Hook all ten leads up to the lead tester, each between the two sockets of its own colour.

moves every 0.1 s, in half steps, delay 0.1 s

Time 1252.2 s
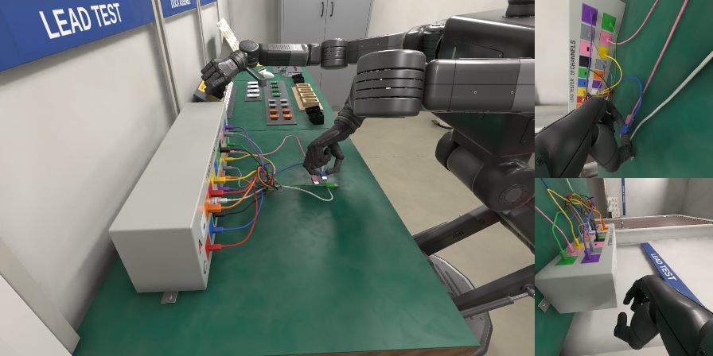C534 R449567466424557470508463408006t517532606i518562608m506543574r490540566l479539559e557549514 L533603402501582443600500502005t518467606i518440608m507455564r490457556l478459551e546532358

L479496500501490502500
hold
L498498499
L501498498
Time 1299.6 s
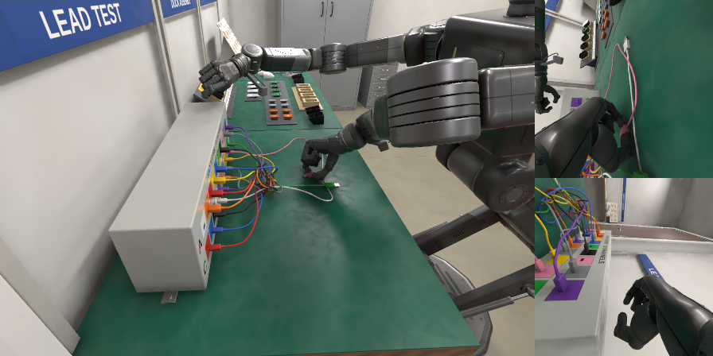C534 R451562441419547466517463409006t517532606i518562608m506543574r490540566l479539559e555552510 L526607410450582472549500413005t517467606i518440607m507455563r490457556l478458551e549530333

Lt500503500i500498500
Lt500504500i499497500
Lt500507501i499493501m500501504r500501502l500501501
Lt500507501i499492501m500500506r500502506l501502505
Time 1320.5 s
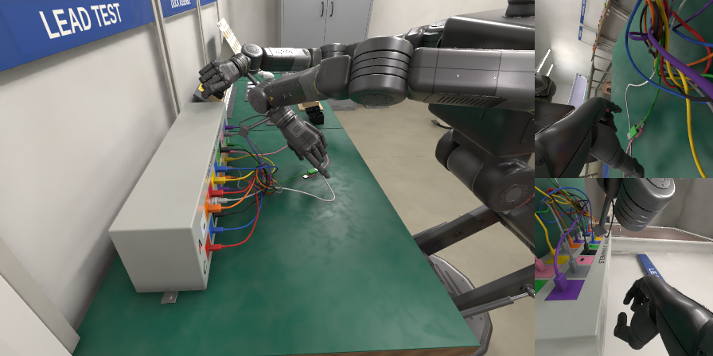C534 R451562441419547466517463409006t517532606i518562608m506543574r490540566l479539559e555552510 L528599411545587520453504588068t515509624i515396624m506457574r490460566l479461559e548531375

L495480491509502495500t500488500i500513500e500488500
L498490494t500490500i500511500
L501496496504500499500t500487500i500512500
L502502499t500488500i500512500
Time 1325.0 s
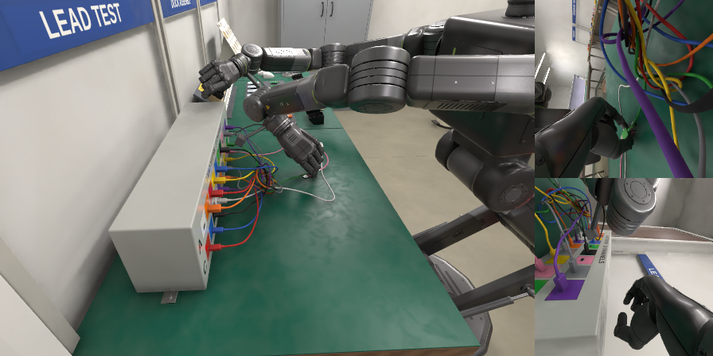C534 R451562441419547466517463409006t517532606i518562608m506543574r490540566l479539559e555552510 L527603410548584525454500589006t515468624i515438626m506456574r490460566l478461560e548534374

Lt501490497i502511496m500500499r500500499l501500499
Lt502479492i503520491m500500497r500500497l501500497
Lt503471488i505526487
Lm500500497r500500497l501500497
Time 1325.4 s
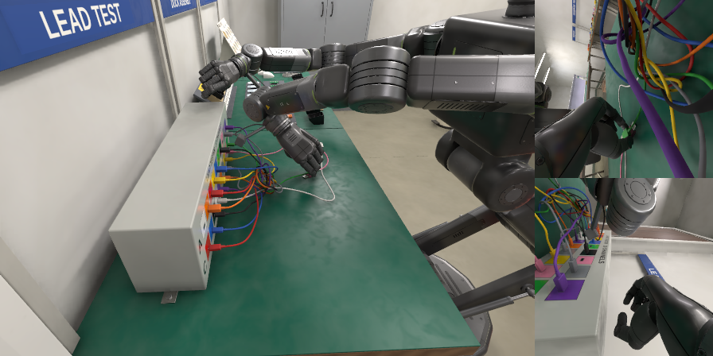C534 R451562441419547466517463409006t517532606i518562608m506543574r490540566l479539559e555552510 L527603410548584525454500589003t515467624i516441625m506456573r490460565l479461558e548534374

Li505526488m500500497r500500497
Lm500500497l500500498
Lm500500497r500500497l500500498
hold
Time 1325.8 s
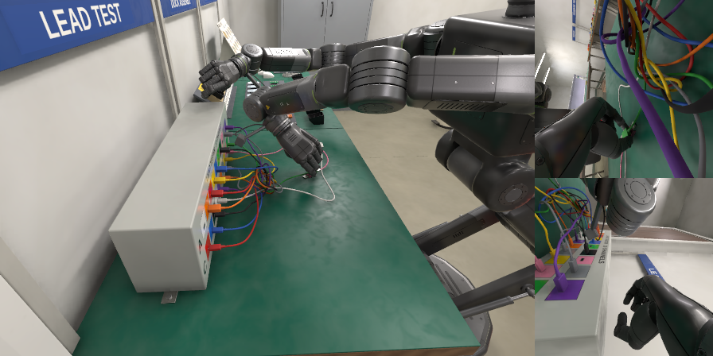C534 R451562441419547466517463409006t517532606i518562608m506543574r490540566l479539559e555552510 L527603410548584525454500589002t515466624i516442625m506456569r490460561l479460555e548534374

Lt504473488m500500497r500499497l500499498
L502496499
L502492499m500500497r500499498l500499498
L503486497
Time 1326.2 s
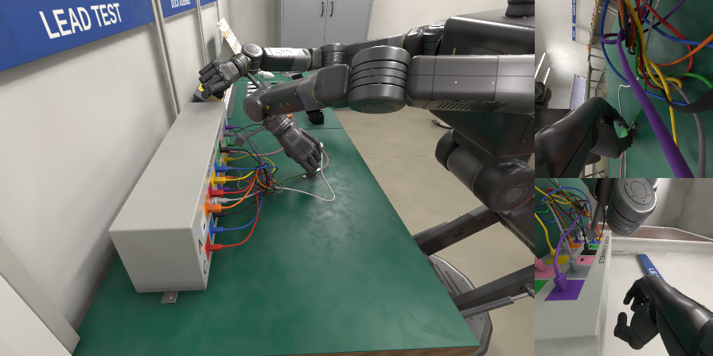C534 R451562441419547466517463409006t517532606i518562608m506543574r490540566l479539559e555552510 L527603410548584525454500589002t515466624i516441625m506456566r490459558l479459553e548534374

L503480497m500500497r500499499l500499499
L503476497
L503472497
L503476497m500499499r499499499e501482504
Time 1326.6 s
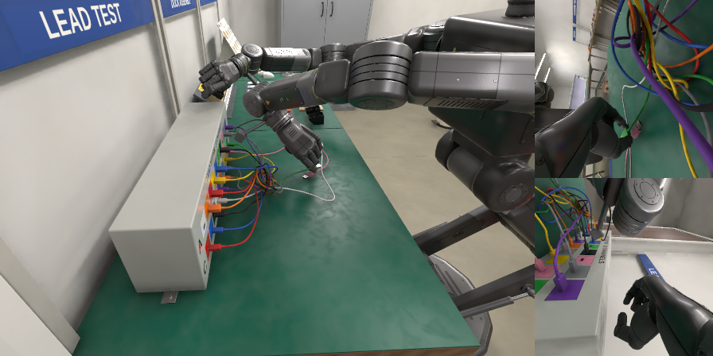C534 R451562441419547466517463409006t517532606i518562608m506543574r490540566l479539559e555552510 L527600410548584525454500589002t515465624i516441625m506456563r490458557l478458551e548532373

hold
L502494499
hold
hold
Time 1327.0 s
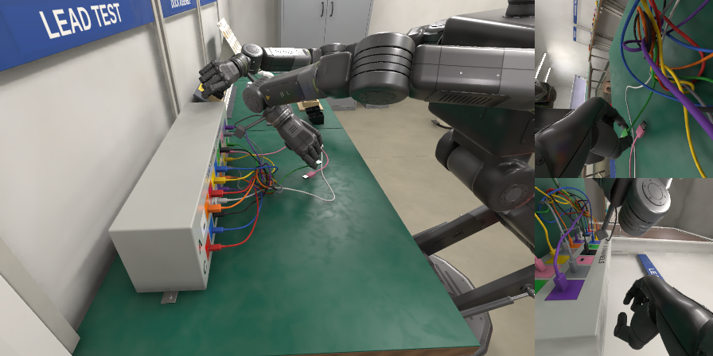C534 R451562441419547466517463409006t517532606i518562608m506543574r490540566l479539559e555552510 L527597410548584525454500589003t515465624i516441625m506455562r490458556l478458551e548530373

hold
L502472491500506500500e502476508
L497448484500514500500e508448514
L494440481500522500500e514438525
L495450483500528500500e516450531
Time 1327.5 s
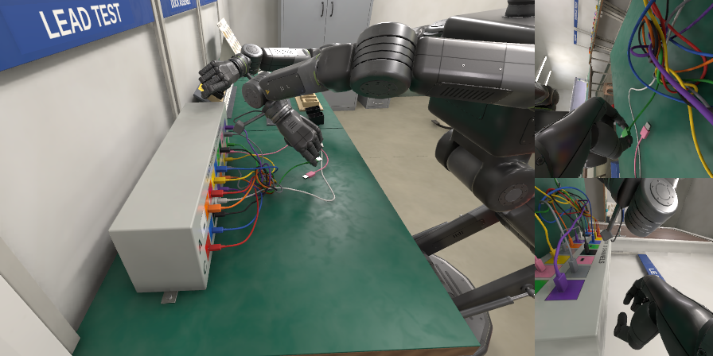C534 R451562441419547466517463409006t517532606i518562608m506543574r490540566l479539559e555552510 L526593409549584523457500590003t515465624i516441625m506455562r490458556l478458551e548524374

L494466487500532500500e516466533
L495476489500532500500e513478528
L495484489499532498500
L495484489499532498500
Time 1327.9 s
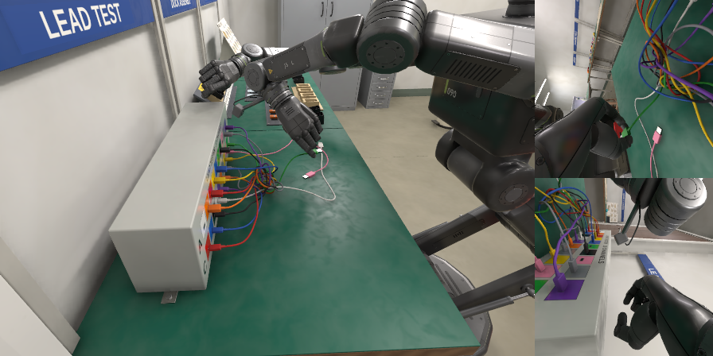C534 R451562441419547466517463409006t517532606i518562608m506543574r490540566l479539559e555552510 L525586406553584513477500597003t515465624i516441625m506455562r490458556l478458551e551516380

L495486491500532500500
L497486490500532500500t505474489r500499500e499496498
L497486490500530500500e498496494
L495486489500530500500e497498490
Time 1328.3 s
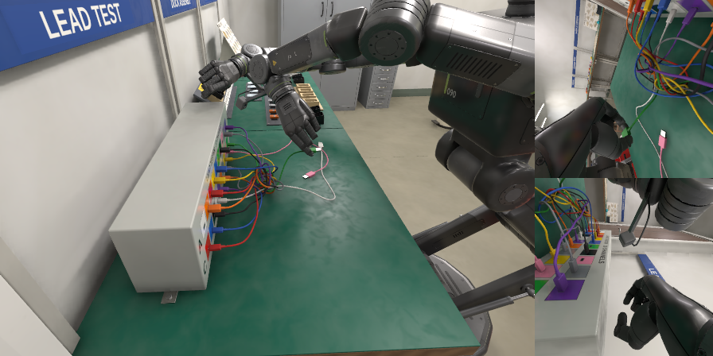C534 R451562441419547466517463409006t517532606i518562608m506543574r490540566l479539559e555552510 L524583404556583501499500600003t516466624i516441625m506455562r490458556l478458551e552513381

L495486491500532500500e498496488
R502494499500500500500 L495484491500532500500e497496489
L496488493500532500500e500494492
L494488494500532500500e499496490
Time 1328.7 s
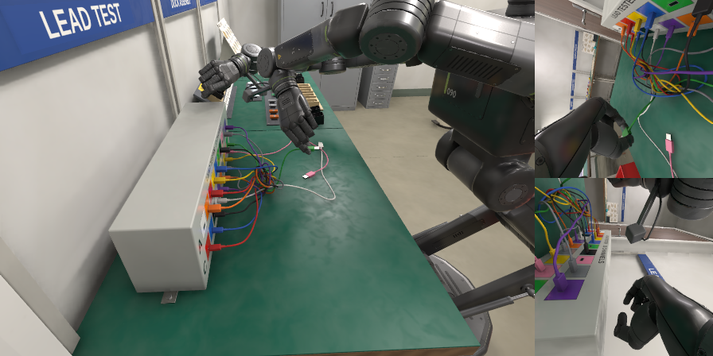C534 R451562441419547466517463409006t517532606i518562608m506543574r490540566l479539559e555552510 L522580402555583489520500598003t517466624i516441625m506455562r490457556l478458551e552512378

L494490494500532500500e498498486
L496490493500530500500e495502483
L496492493500530500500e493504485
L494492494500532500500e493506483
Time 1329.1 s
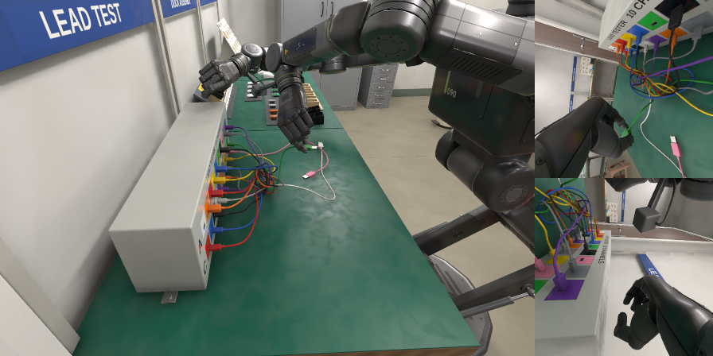C534 R451561441419547466517463409006t517532606i518562608m506543574r490540566l479539559e555552510 L520579401551583477541500591003t517466624i516441625m506455562r490457556l478458551e551511375

L494494495500532500500t502473489e494506481
L494492495500532500500
L494492494500530500500e496502480
L494490494500532500500e494506479
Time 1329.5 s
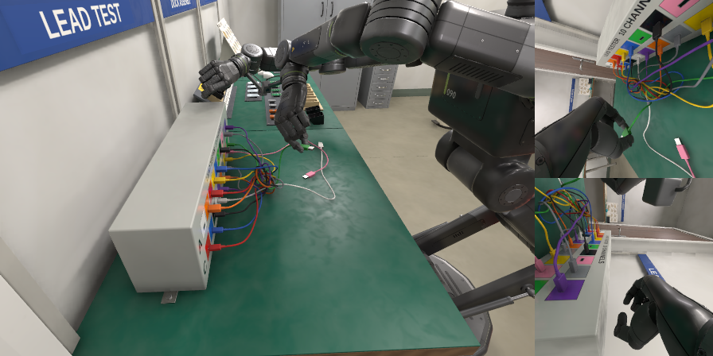C534 R451562441419547466517462409006t517532606i518562608m506543574r490540566l479539559e555552510 L519578400546583467558500582003t517466624i516441625m506455562r490457556l478458551e550511371

R503498497 L496492493500532500500e492512473
L494494495500532500500e492514475
L494492495500530500500e494510475
L494492495500530500500e494512475
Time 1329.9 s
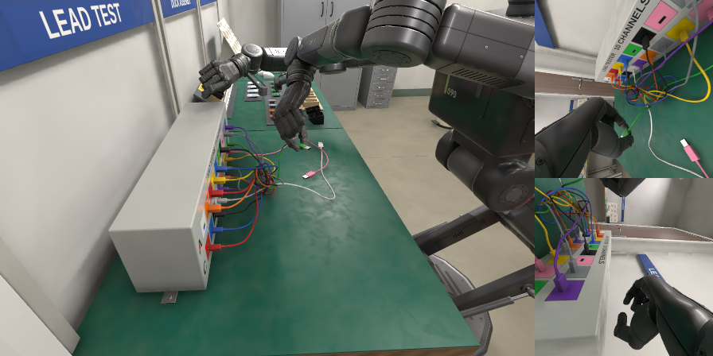C534 R452562441419547466517463409006t517532606i518562608m506543574r490540566l479539559e555552510 L517576398537582457576500565003t517466624i516441625m506455562r490457556l478458551e549513366

L494494494500532500500e494510475
L494494494500532500500e494512475
L494492495500532500500e500494479
L494492495500532500500e507470488
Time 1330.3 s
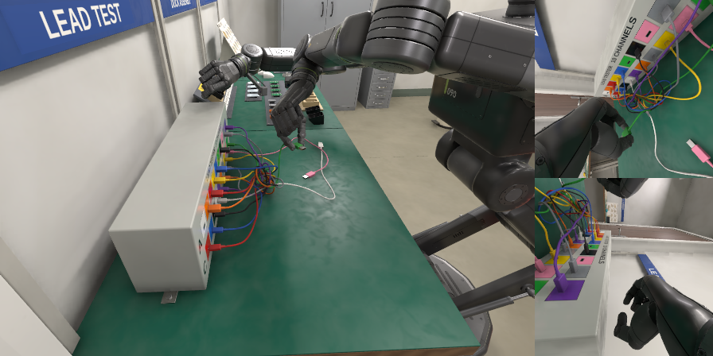C534 R451562441419547466517462409006t517532606i518562608m506543574r490540566l479539559e555552510 L514575397527582450588500547003t517466624i516441625m506455562r490457556l478458551e548514360

L494494495500532500500t501474488i505527487e510458493
L494496495500530500500
L493496496500530500500
L493496496500532500500
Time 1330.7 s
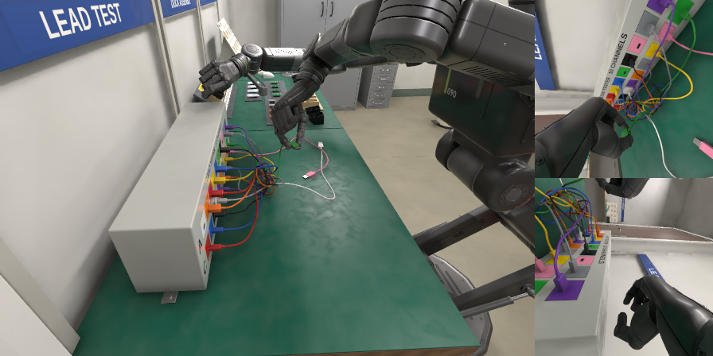C534 R452562441419547466517462409006t517532606i518562608m506543574r490540566l479539559e555552510 L512575397515582445596500527003t516466624i516441625m506455562r490457556l478458551e550508357

L493498498500532500500
L493498498500530500500
L493496498502530501500
L493496496502532501500
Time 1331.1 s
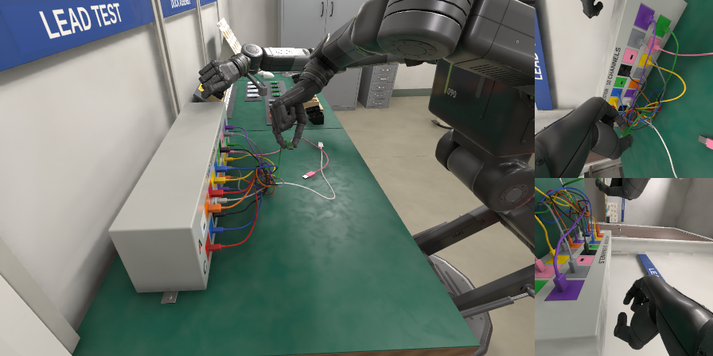C534 R451562441419547466517463409006t517532606i518562608m506543574r490540566l479539559e555552510 L510574396503582442600500505003t515466624i516441625m506455562r490457556l478458551e550507352

L493496496500532500500
L493498498500532500500
L493498498500532500500
L493498498500532500500
